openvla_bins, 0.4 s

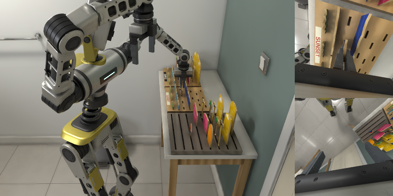R -13 -157 936, 1 84 54, 48 -48 74, 110. L 224 -79 1666, 1 84 54, 100 -1 -1, 5. Base. Camera 927, -1 -84 -54

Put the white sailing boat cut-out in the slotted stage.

128 128 128 128 128 128 255 128 134 132 128 128 128 0 128 128 128
